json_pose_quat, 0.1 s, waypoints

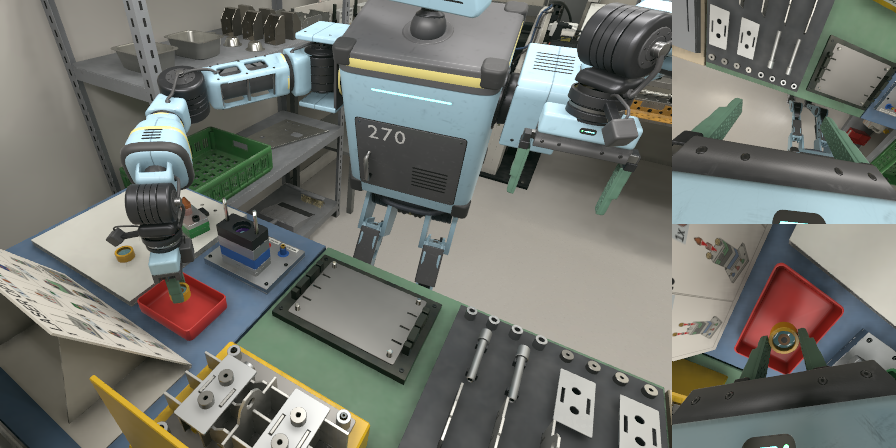R 572 -313 48, 0 0 -100, -77 -63 0, 39. L 371 290 342, 0 0 -100, 0 -100 0, 110. Base. Camera 950 191 648, -73 -31 -61, -42 91 3
{"right": {"position": [0.572, -0.313, 0.048], "rotation": [0.000, 0.903, -0.429, 0.001], "gripper": 0.039}, "left": {"position": [0.371, 0.290, 0.342], "rotation": [0.001, 1.000, 0.000, 0.001], "gripper": 0.110}, "base": [0.000, 0.000, 0.000]}

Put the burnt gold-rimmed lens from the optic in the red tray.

{"right": {"position": [0.572, -0.312, 0.038], "rotation": [0.001, 0.903, -0.430, 0.001], "gripper": 0.037}, "left": {"rotation": [0.000, 1.000, 0.001, 0.000]}}
